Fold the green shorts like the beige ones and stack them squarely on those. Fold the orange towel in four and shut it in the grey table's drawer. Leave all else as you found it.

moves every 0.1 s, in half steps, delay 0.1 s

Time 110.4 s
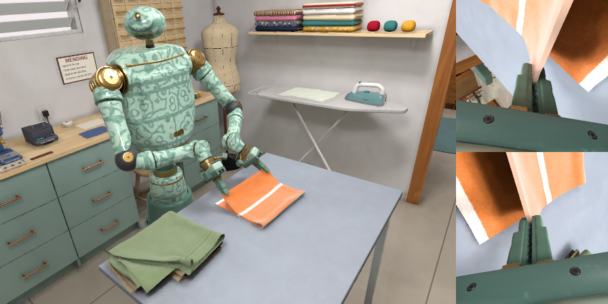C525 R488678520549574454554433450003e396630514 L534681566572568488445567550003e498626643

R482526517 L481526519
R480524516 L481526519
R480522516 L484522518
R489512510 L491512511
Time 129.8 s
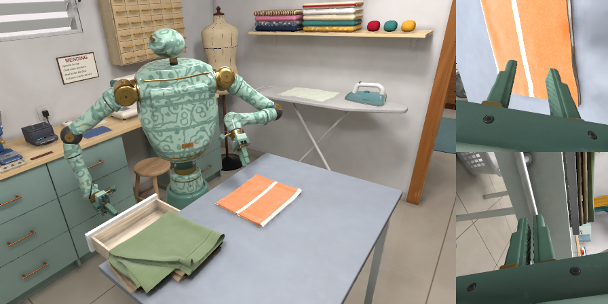C525 R361709536576523439516403484013e312627577 L511665560524575438475566571037e551632642

R491428499513510499507 L512494477509512497503
R490428501512510500500 L512494477509514497500
R491430499513510499505 L512494477509514497503
R510442488515514498500 L512494477510512495500
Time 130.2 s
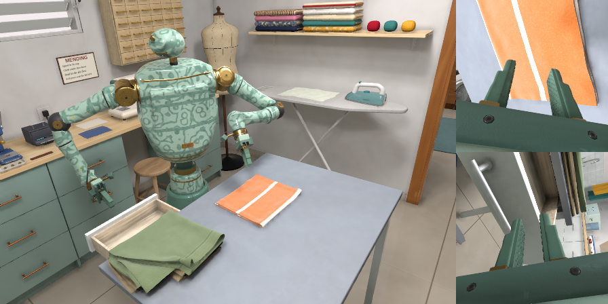C525 R359694537570529435515405473025e305610574 L513664555520579442484561577043e553629638

R533456474520518499506 L509494475512514496503
R548464466523520498500 L506496473512514496500
R550466466524520499505 L506496473509514497503
R549468467524520499500 L506496475509514497500
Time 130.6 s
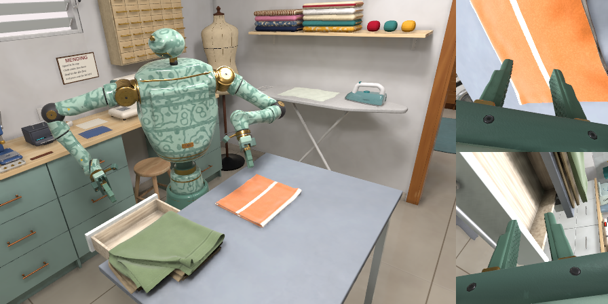C525 R366685531561539431510410457036e304598570 L515663549517583447494555583049e554627633

R549466467524520499506 L506496475510514495503
R548466469524520499500 L506496475512516496500
R548468469524520499505 L507496474512516496503
R548468469524520499500 L507496474509514497500
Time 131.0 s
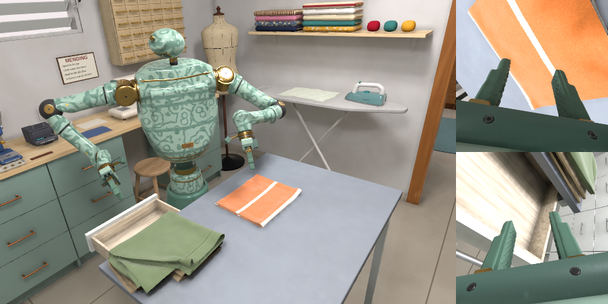C525 R377678524551552431502419441047e304593568 L516663544514587452506548588055e554625627

R548468469526520500506 L506496475509514497503
R548468469526520500500 L506494475510514495500
R549468472524520499505 L506496475510514495503
R549468472524522499500 L507496474510514495500
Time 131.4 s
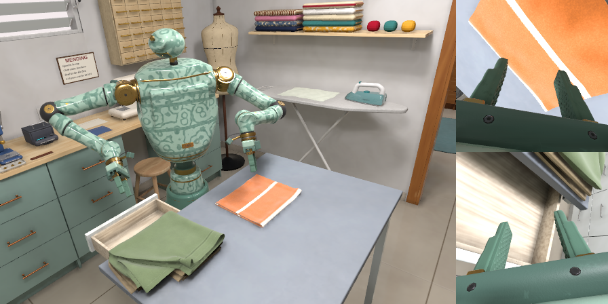C525 R389670516540565435490433427058e306598565 L518662537512590458518540590061e552623620

R549468472526522500506 L507496474511514498503
R548468474526520500500 L508496477511514498500
R548470476527520498500 L508494477510514495500
R534478484519514500500 L505496484507510497500
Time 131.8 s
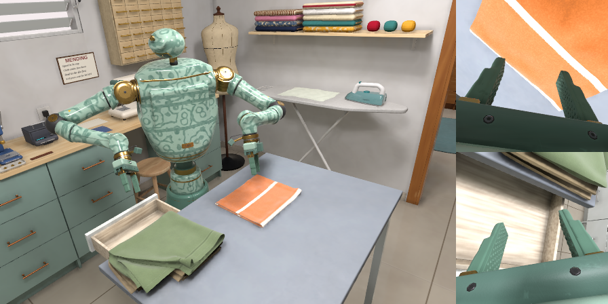C525 R398664511532575442479445419064e310607561 L519661532511593464527532591064e551622615

L502498494
hold
hold
hold
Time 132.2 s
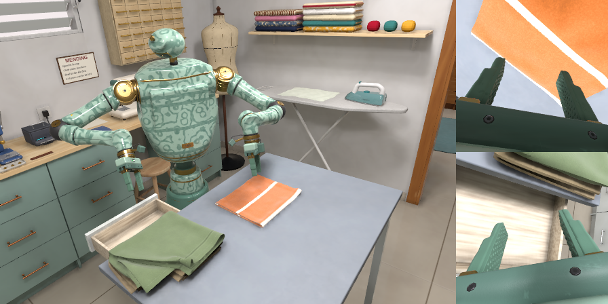C525 R401662510529578445476450417064e315613557 L520661531510593465530530590064e551621612

B503501506
L500500500 B509502520
B515503533
B519504541
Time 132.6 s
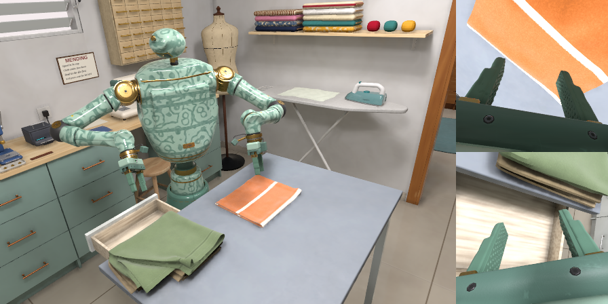C525 R409662505532578446481450416064e321613548 L527661533512593466525530592064e553621616

B520504542
B517503536
B510502523
hold
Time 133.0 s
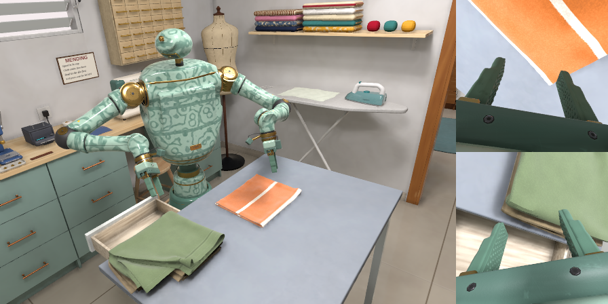C525 R427663498537578450489450414064e334613532 L541661538515593467516530594064e559621623

hold
hold
hold
hold
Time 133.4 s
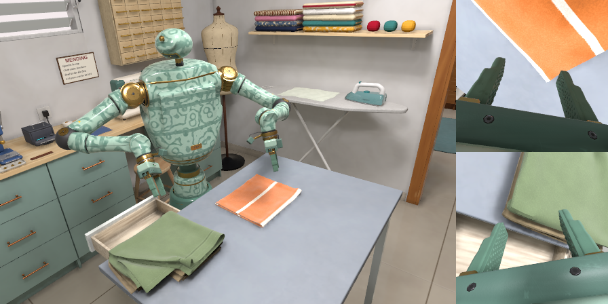C525 R427662498538578450489450414064e335613532 L541661538515593467516530594064e559621624

hold
hold
R530502517509510501500 L501502491504508498500
R559502533516520501500 L503506481508516498500
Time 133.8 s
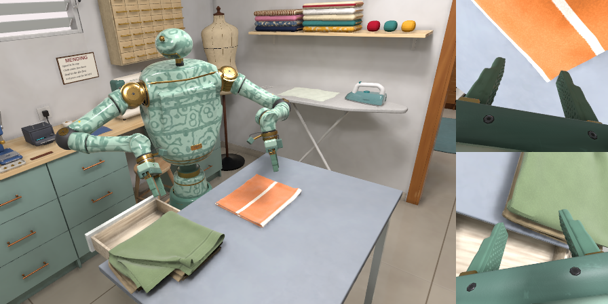C525 R429663500536579451487452413064e337616531 L541661538515593468518529594064e558621623

R574502540521524501500 L506508475511520498500
R571502541521524501500 L505508477509520497500
R571502541521522501500 L503506476509520497500
R573500542521522501500 L502506478509520497500
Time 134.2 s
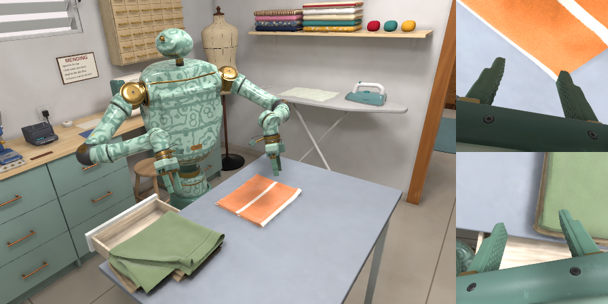C525 R442663507528585457474463411064e353629527 L542663533513595472531523592064e557621618

R573500542521522501500 L505506477509520497500
R571500541519524500500 L505506477509520497500
R571500541519524500500 L502506478509520497500
R570500543521524501500 L502506478509520497500
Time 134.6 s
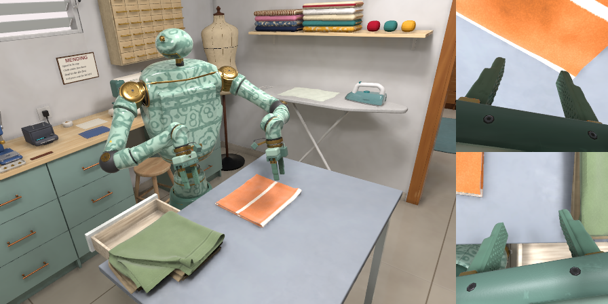C525 R458663516521591465459476412064e376636524 L543665528512597478545515588064e554620611

R572500544521522501500 L505506477509520497500
R572502544521522501500 L505508477509518497500
R572510546517516499500e581502514 L500510478507514497500
R573518549513510499500e577512528 L495514482505510496500
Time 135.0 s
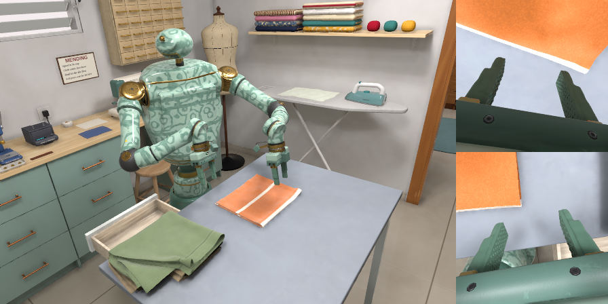C525 R473664525515596476445488418064e397635522 L544667523511598483557507582064e551619605

R574522552510508499500e574514533 L494516484504506498500
R575522553510508499500e572512536 L495516482504506498500
R575522553510508499500e568510541 L495516482504506498500
R574522552509508497500 L492516483504506498500
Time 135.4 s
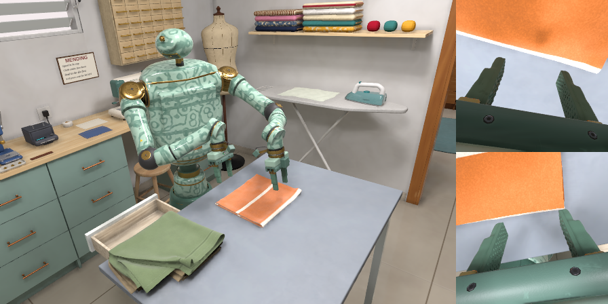C525 R492670537513598483439494421064e417637531 L543671518512598487562503578064e545619598

R573522554509508497500 L492516483504506498500
R567522550508508498500 L495514482504506498500
R544514531506504499500 L498508489
hold
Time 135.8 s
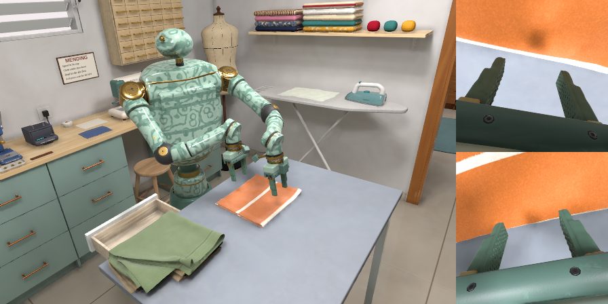C525 R505674546512599488435499424064e429637540 L542674515513599489565500576064e541619594

hold
hold
hold
hold
R500500500
